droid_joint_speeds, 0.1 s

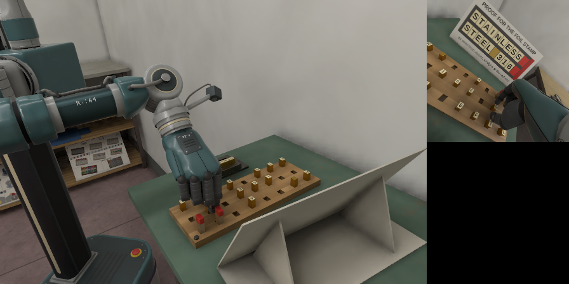R joints 90 53 -90 99 53 -91 91, 605 -274 35, 1 0 -100, 70 -71 1, 8, tips 15 31 125, 15 63 125, 6 44 74, -10 40 66, -21 39 59. Torso joints 547. Camera 738 -672 353, -24 87 -43, 97 23 -9

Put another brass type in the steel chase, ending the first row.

[0.00, 0.00, 0.00, 0.00, 0.00, 0.00, 0.00, 0.99, 0.000, 0.030, 0.000, 0.000, -0.020, 0.000, 0.000, 0.000, 0.000, 0.000, 0.000, 0.000, 0.000, 0.000, 0.000, 0.000]
